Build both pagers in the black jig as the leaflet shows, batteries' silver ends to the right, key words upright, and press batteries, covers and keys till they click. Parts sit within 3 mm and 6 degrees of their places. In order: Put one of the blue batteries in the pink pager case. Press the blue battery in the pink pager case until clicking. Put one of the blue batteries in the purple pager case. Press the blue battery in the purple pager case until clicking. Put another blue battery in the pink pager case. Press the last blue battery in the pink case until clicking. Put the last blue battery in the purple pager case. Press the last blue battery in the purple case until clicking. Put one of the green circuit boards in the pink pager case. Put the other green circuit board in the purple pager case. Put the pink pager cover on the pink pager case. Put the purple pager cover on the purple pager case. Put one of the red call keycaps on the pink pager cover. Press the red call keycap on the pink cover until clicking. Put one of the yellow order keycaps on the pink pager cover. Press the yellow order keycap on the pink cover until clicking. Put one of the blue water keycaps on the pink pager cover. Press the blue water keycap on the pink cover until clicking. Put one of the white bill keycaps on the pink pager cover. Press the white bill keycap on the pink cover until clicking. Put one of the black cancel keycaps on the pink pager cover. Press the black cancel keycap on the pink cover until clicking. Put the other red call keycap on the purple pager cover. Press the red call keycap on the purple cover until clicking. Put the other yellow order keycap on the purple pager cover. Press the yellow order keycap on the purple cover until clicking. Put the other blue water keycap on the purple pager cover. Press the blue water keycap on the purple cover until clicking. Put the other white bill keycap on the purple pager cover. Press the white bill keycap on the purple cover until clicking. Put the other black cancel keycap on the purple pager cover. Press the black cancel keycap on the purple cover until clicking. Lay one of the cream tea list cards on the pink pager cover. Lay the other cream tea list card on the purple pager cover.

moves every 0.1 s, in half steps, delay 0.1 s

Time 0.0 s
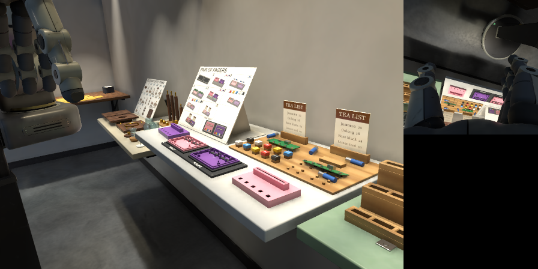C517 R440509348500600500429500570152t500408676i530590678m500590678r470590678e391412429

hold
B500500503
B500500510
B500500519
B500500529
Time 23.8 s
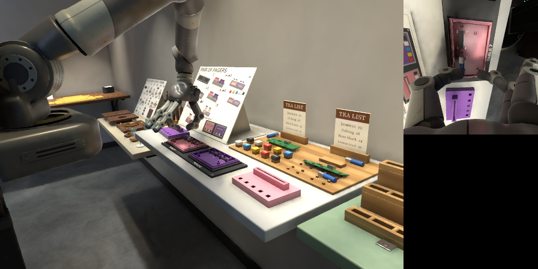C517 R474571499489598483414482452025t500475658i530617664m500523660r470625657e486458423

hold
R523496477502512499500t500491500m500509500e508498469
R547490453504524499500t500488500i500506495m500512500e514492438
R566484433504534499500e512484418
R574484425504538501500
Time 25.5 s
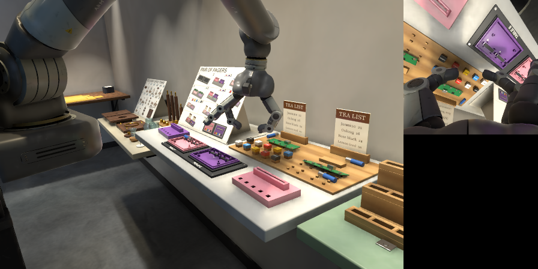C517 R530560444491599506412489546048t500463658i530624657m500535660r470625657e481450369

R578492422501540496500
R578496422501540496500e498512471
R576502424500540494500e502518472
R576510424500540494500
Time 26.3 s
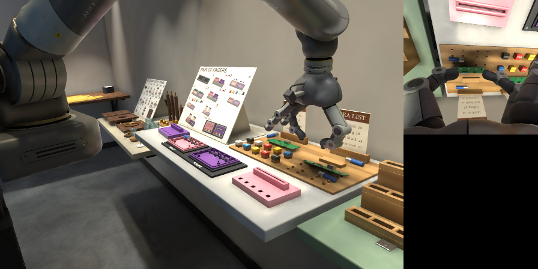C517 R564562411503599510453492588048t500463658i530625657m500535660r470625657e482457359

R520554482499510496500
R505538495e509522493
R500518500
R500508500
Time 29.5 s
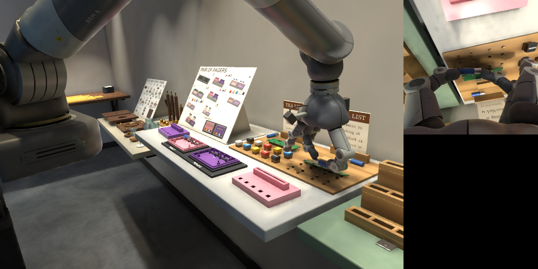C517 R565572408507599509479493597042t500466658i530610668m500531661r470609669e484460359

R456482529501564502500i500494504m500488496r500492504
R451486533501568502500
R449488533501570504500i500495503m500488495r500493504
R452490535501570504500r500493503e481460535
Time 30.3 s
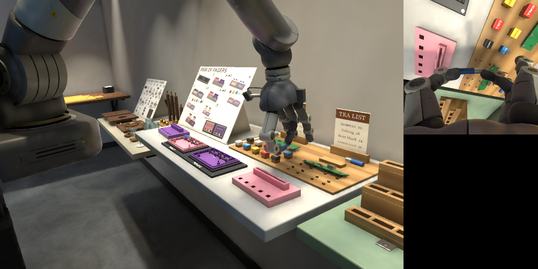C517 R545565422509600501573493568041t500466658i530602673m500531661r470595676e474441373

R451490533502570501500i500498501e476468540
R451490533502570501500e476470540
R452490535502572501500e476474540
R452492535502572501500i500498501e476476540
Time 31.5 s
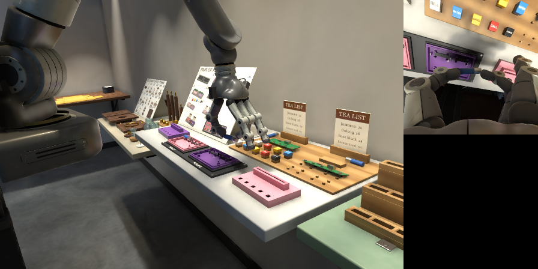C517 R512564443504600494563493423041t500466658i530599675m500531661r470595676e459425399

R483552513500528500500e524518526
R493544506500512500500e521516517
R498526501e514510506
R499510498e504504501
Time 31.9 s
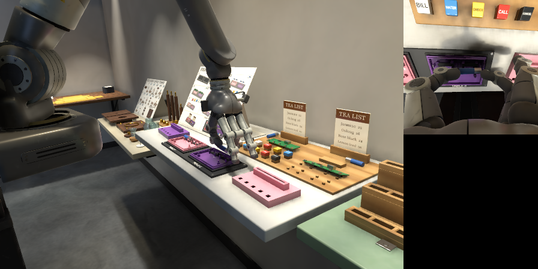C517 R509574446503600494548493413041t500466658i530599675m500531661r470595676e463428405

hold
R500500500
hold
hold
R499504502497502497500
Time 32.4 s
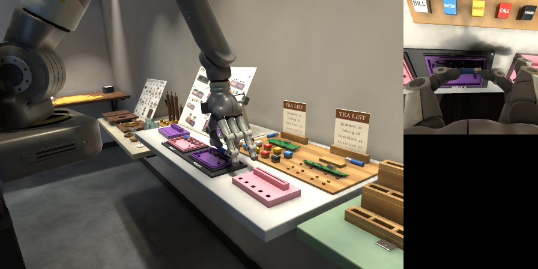C517 R509575446503600494548493413041t500466658i530599675m500531661r470595676e464429405

R499508502495502495500
R499510502
R500512500
hold
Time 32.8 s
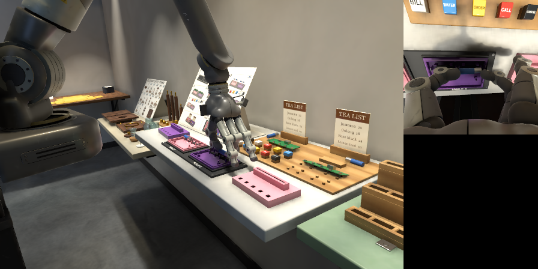C517 R509577446505599491548490413041t500466658i530599675m500531661r470595676e464430408

R500504500
hold
R500500500
hold
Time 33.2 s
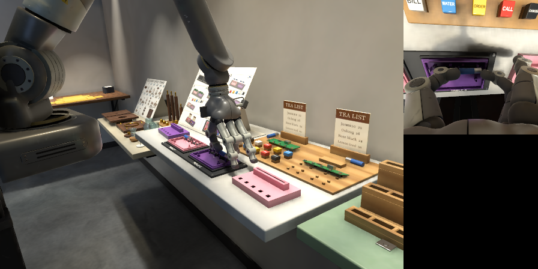C517 R509577446505600491548490413041t500466658i530599675m500531661r470595676e464430408

hold
Rt500503499m500493497
Rt500499500m500499500
Rt500498500m500502500
Rt500497500m500503500
Rt500497501m500504500
Rt500497500i500502499r500502499
R503490495t500499500i500513492r500514493
R506474486498500499500i500519488m500501499r500517491
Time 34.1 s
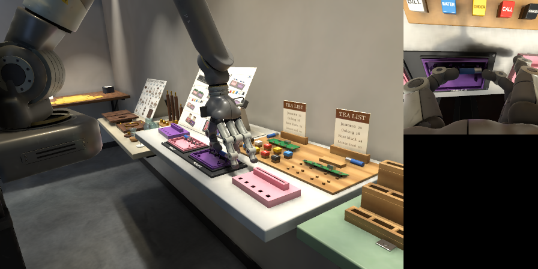C517 R509577446505600491548490413048t500463658i530599675m500534661r470595676e464430408

R511476474495500497500i500519487m500500499r500521488
R517496466495498497500i500512491r500517488
R517520472i500507494r500512490
R508534485498498499500e523516502
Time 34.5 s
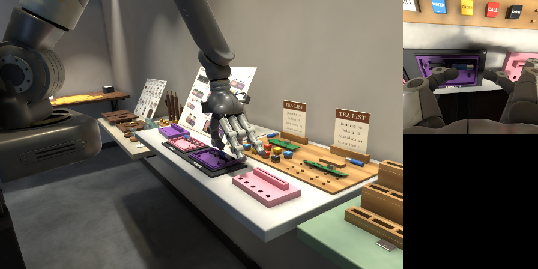C517 R511574441506599489548487413049t500463658i530619662m500535660r470618663e462428407

R501534496i500505496r500503497
R499532498i500505496r500503498
R501532496
R502526493t500497506
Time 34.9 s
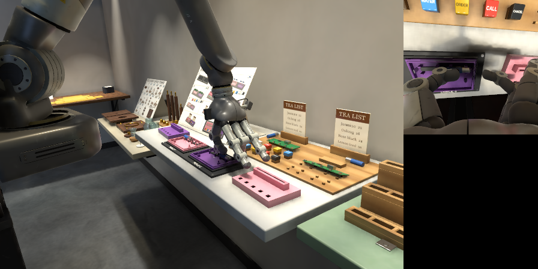C517 R512578440507599490549487414046t500466653i530623659m500535660r470618663e466430406

R502508491t500496508r500505496
R502482491t500495509
R500468494t500495508
R500462500t500498503i500502498r500502498
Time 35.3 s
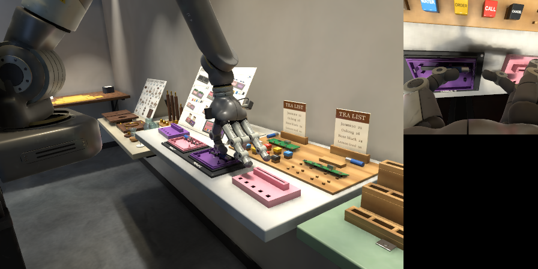C517 R513577439506599490549488414048t500463658i530623659m500535660r470623659e464430405

R499470502t500501499
R500484500t500502497
Rt500502497i500503497r500503497
hold
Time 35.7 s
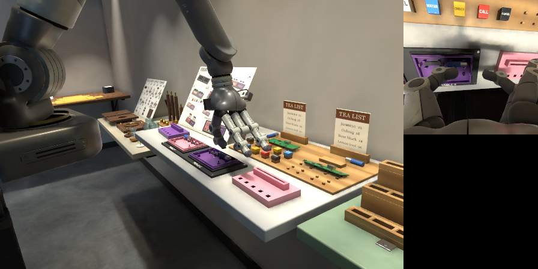C517 R513571439507599488549486414049t500462660i530622659m500535660r470622659e460427405

hold
R530496496503500497500
R563490488506500492500
R587488484507500490500
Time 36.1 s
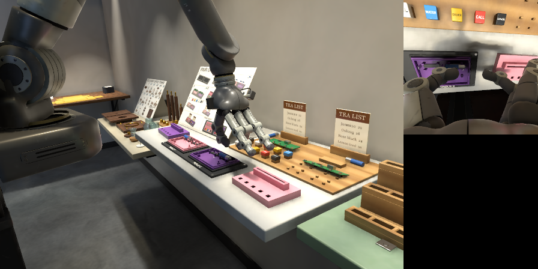C517 R517570439509599489548486414048t500463658i530622659m500535660r470622659e461427405

R599486482509500489500e527516470
R605486481511500488500
R604486479511500487500
R603484481510500485500
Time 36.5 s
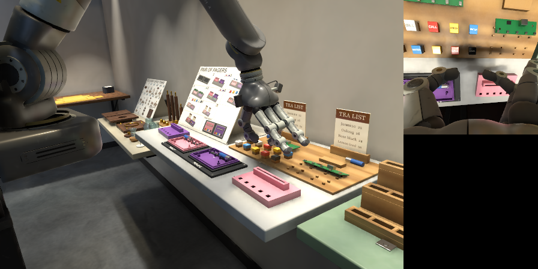C517 R539567434517599496547489413048t500463658i530622659m500535660r470622659e466430399

R603484483510500485500
R605486482511500487500
R607488480511500487500e536536467
R605490481510500485500e536540467
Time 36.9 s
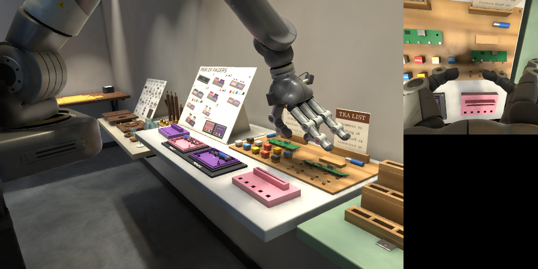C517 R562564431526596504546491412048t500463658i530622659m500535660r470622659e473436394

R605494481510500485500
R605500482510500485500
R601510482511500487500
R580532488509500489500
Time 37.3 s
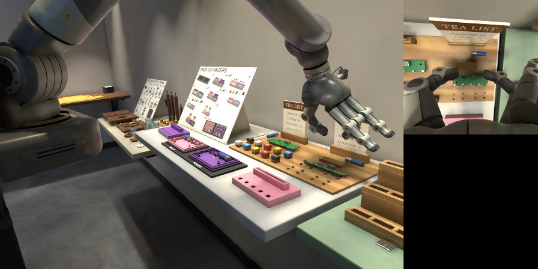C517 R586563427535593510546493411048t500463658i530622659m500535660r470622659e482446387

R556552490506500490500
R530550496
R509536502
R501520502
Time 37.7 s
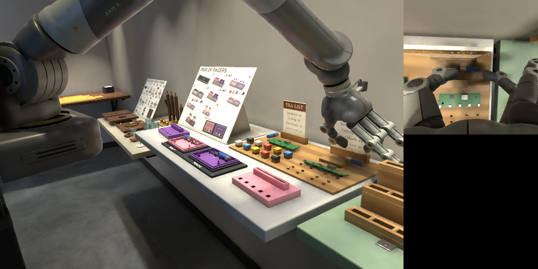C517 R596572425540591514546494411048t500463658i530622659m500535660r470622659e490458385

hold
R498502501
R498500501
hold
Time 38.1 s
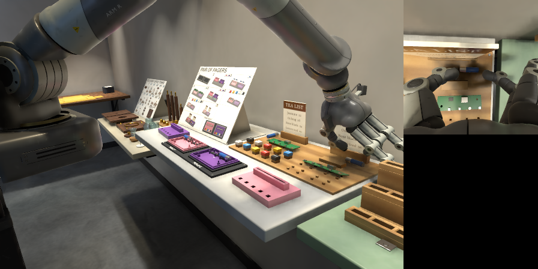C517 R596574425540591514545493411048t500463658i530622659m500535660r470622659e490459385

hold
R500518500
R499534502
R499534502
R501522502
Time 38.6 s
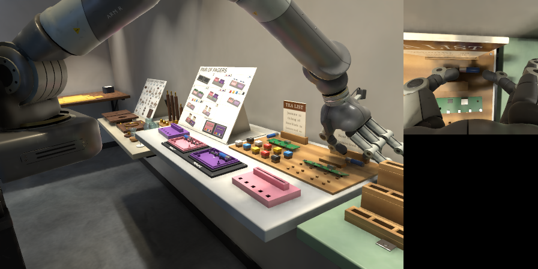C517 R596578425540591514545493411048t500463658i530622659m500535660r470622659e491461386

R499512498
hold
R500502500
hold
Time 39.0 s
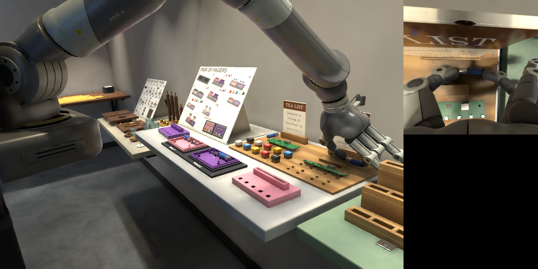C517 R596581425540591514545493411048t500463658i530622659m500535660r470622659e492463386

hold
hold
Rt500504500i500503498m500495500r500502498
hold
Rm500495500
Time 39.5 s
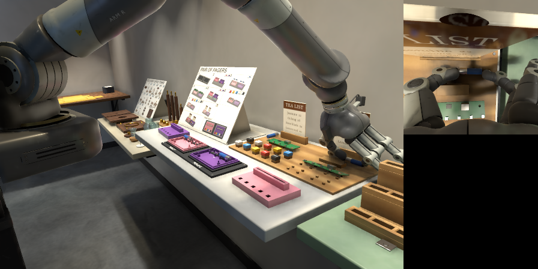C517 R596581425540591514545493411045t500465658i530623658m500533660r470622660e492463387

Rt500498500m500499499
Rt500501500i500497502m500495498r500501499
Ri500493506r500499501
Rt500502499r500498502
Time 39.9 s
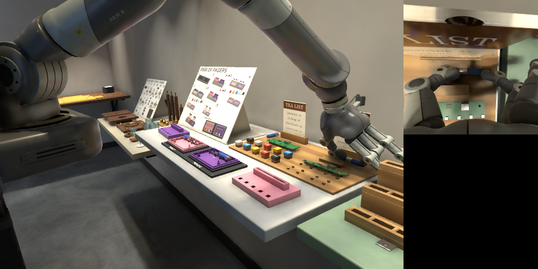C517 R596581425540591514545493411043t500465658i530623658m500531660r470621661e492463387

Rt500502498i500494505r500498502
R498488501i500493505r500498502e497494488
R498466501t500504499i500493505m500494499e490482486
R493444496t500504499r500498501e480466489
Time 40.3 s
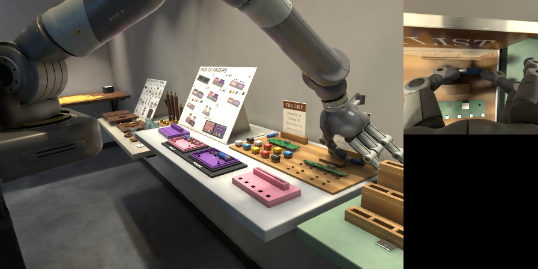C517 R596579425540591514545493411042t500465657i530615665m500530660r470618663e492462386

R482434488t500505499i500495504m500493498r500498501
R463432486500494500500t500506498i500494504m500492497r500496503
R438438486501482502500i500494504m500491497r500492505
R421456500497466505500t500507498i500495503m500490497r500492505
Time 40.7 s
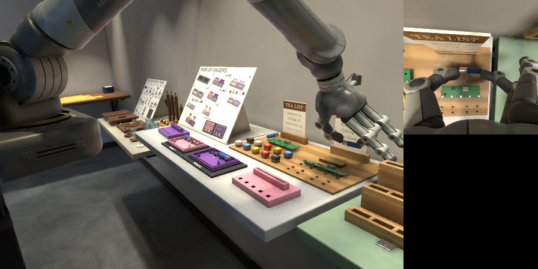C517 R590565423540590515548493413041t500466658i530608669m500530660r470615665e486452382

R412476521496446507500i500495503m500489496r500492505
R412492540494434510500i500495503m500488496r500492505
R415496545494430508500i500495503r500492505
R418500546493430506500i500495502r500492504e497512461
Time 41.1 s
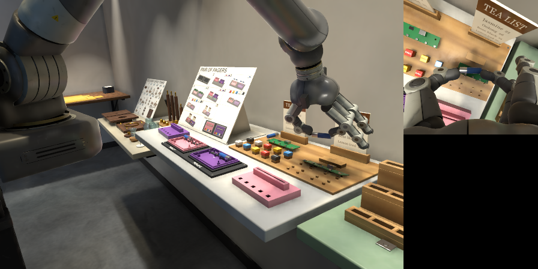C517 R571560428528593525579493440041t500466658i530603673m500530661r470605672e478445371

R418500548491430507500e502516470
R418500548491430507500
R417502551491428505500i500496502r500496502
R417502551490428503500
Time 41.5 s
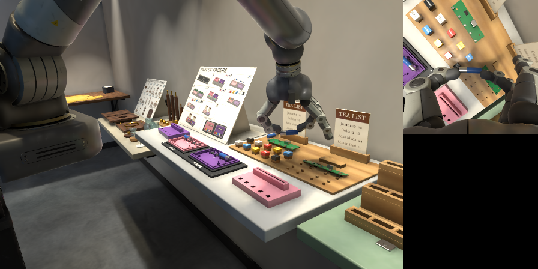C517 R552560438510595529599493488041t500466658i530598675m500530661r470598675e477446366

R417500551492430500500
R419500550492430500500
R416500549491430498500e508500521
R417500551491432496500e507498523
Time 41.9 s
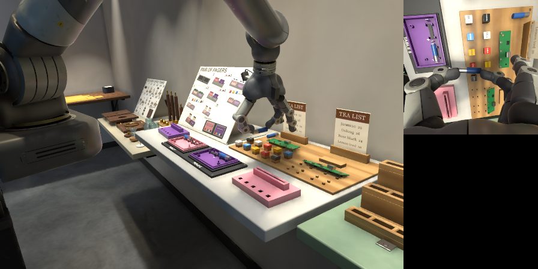C517 R534560449497597523591493542041t500466658i530595676m500530661r470595676e478446368

R416500549491432496500
R416500549493430496500
R416500549494430493500
R416498549496432493500
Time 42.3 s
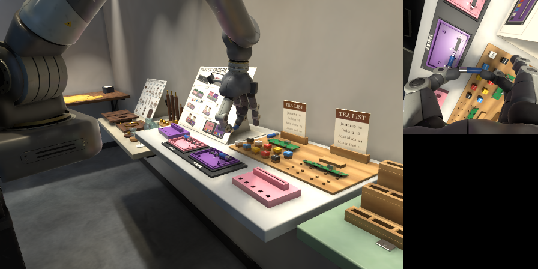C517 R515561460491599514556494582041t500466658i530595676m500530661r470595676e478444375

R414498549496432493500e502494535
R416500549498432492500e502496535
R416500549500432492500e500494537
R416500549500432492500e501494539
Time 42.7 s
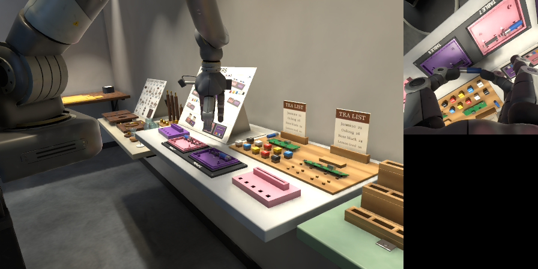C517 R497561470492599507507494600041t500466658i530595676m500530661r470595676e478442383

R416502549502432491500e501496541
R440510552502438493500e509506545
R475520557502450493500e521524550
R505538548503468497500
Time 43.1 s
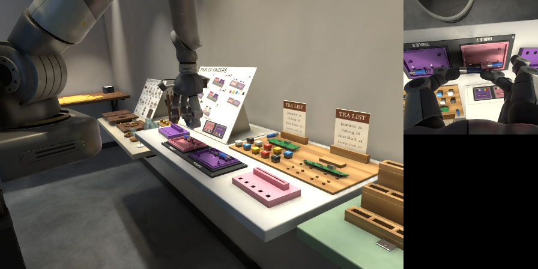C517 R482562481496600504458494591041t500466658i530595676m500530661r470595676e479442392

R521552529502486499500
R522550512
R512540505
R502526501
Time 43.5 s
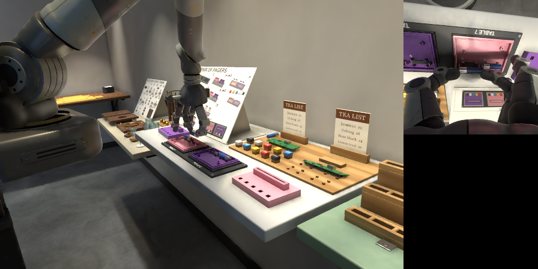C517 R485572487496600504449494586041t500466658i530595676m500530661r470595677e485450400

R500510500
hold
hold
R502500499
R502502499
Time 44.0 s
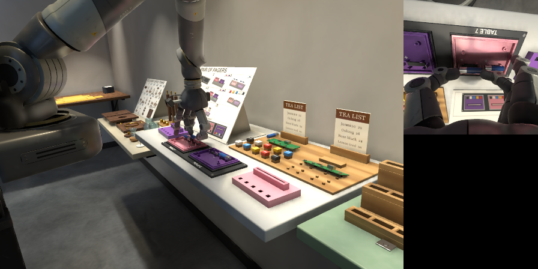C517 R485575487496600505449494586041t500466658i530595676m500530661r470595677e486451402

R502508499
R500514500
R500510500
R500504500
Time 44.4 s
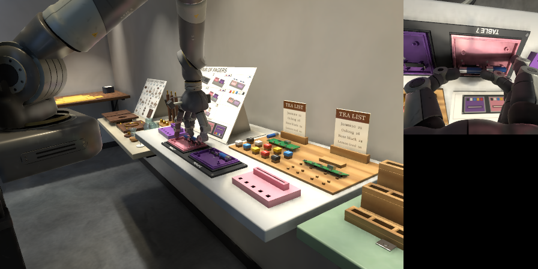C517 R486577487496600505449494586041t500466658i530595676m500530661r470595677e486452402

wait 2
Rt500504499m500494498
Rt500500501m500499500
Rt500498500m500502500
Rt500497500m500503500
Rt500495501m500505500
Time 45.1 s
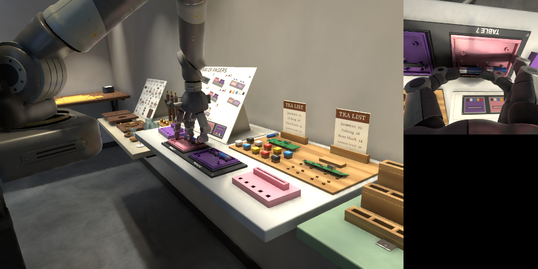C517 R486577487496600505449494586041t500465659i530595676m500530661r470595677e486453402

Rt500497500i500509496r500509496
R497492505502500499500t500499499i500517491r500517491
R492476515504502501500i500521487m500501499r500521487
R484478525507504504500t500501499i500519487r500519487e504502493
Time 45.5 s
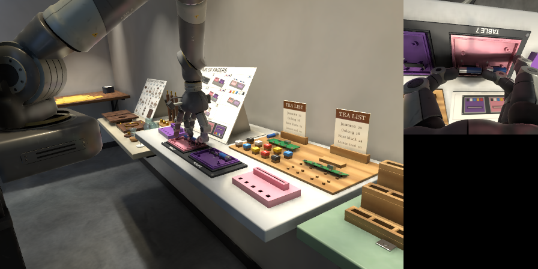C517 R486576488497600505449494586049t500462659i530602673m500534661r470602673e486452402

R482498532510504506500
R487522527508502506500i500509492r500509492
R493534512r500505496
R497534503i500503497
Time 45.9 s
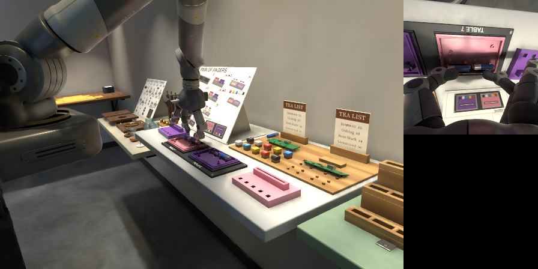C517 R482576494493599511452487587049t500463658i530621660m500535660r470621660e488455402

R498532501502500499500i500505496
R496532501t500499504i500505496
R497526503t500498506i500505496
R497510503t500497508
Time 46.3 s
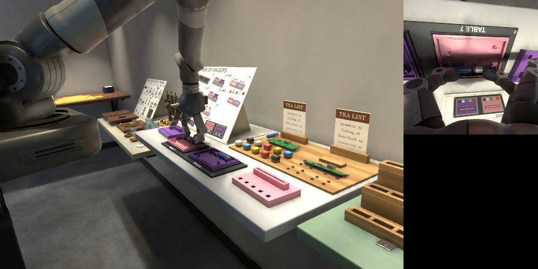C517 R482578493495599510452489587046t500465652i530623659m500535660r470624657e488455405

R497484503t500496509i500501499
R496468501
R498462501e497492474
R500470500t500501498e498494480
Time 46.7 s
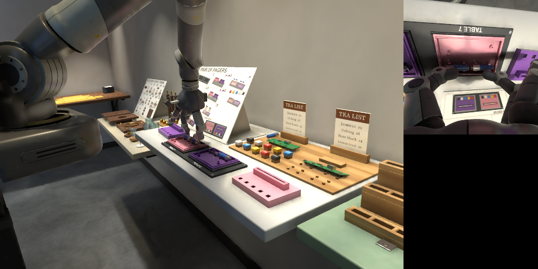C517 R482575494494599511452488587050t500462660i530625657m500535660r470624657e487453403

R502486499
hold
Rt500501498
hold
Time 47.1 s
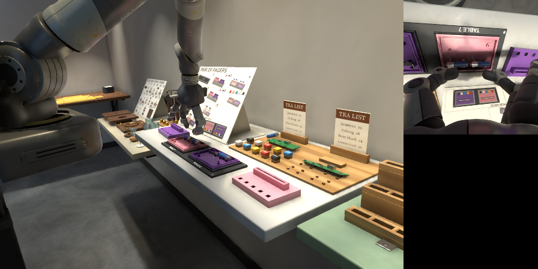C517 R482571494493599512452486587049t500463659i530625657m500535660r470624657e487452400

hold
R527496484t500507500m500491500
R553490466t500511500m500488500
R574488452501500498500m500488500
R582486445t500505500m500495500
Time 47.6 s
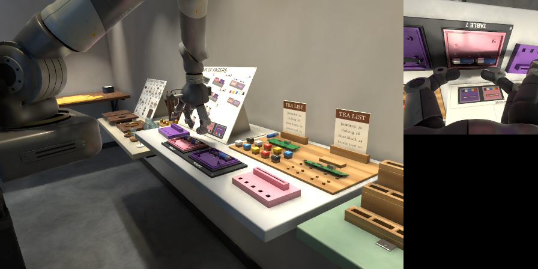C517 R488570491494599512452486586038t500468658i530625657m500529660r470624657e487452397

R586486444501500498500t500503500m500496500e501506444
R588486444501502498500e502510448
R590488443501502498500t500502500e499508454
R588486444t500503500e499506461
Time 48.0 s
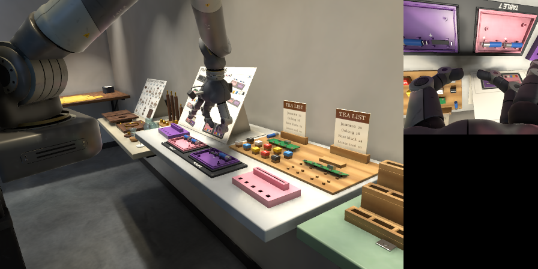C517 R506567479495599514452486586025t500474658i530625657m500522660r470624657e486453385

R588486444499500496500t500501499i500499501m500496499e498508465
R589486446501500496500t500506497i500496504m500488495r500496503e499510469
R588488450501500496500t500502499i500499500m500497499r500500499e503514474
R587492454501500496500t500501500i500501499m500503501r500501499
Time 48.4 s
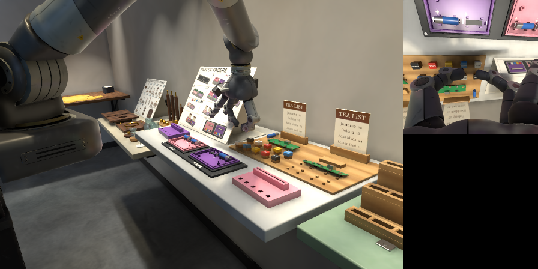C517 R526563466497599514451486586019t500476657i530624658m500518659r470624658e486455376

R585498470500500494500
R581504483502502493500i500503497
R571512501502502493500i500504496
R562516512504500491500
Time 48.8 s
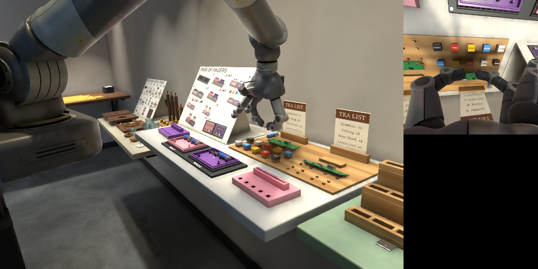C517 R545563459501599516451487586020t500477657i530622659m500520660r470625657e489459374

R552518523504500491500
R542518530504500491500e519530524
R532518541e518530528
R522518548502500493500
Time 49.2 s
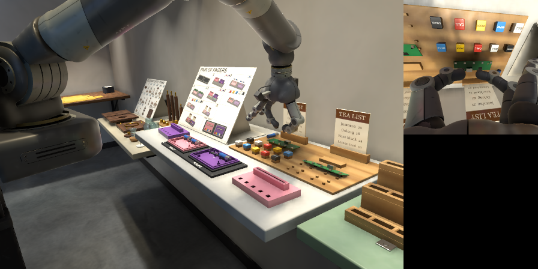C517 R557566463506598518450487586020t500477657i530621660m500520660r470625657e493466379

R508514552
R501512554
R497510555
R495512555
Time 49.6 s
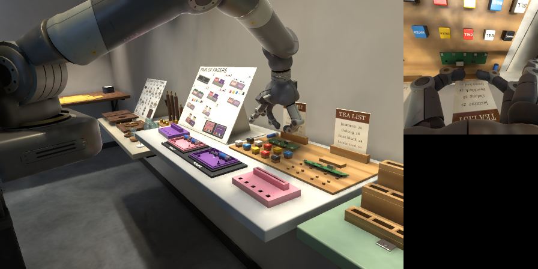C517 R560570474508598519450488586020t500477657i530621660m500520660r470625657e496470388

R493512554
R491510555
R493508556
R494510554
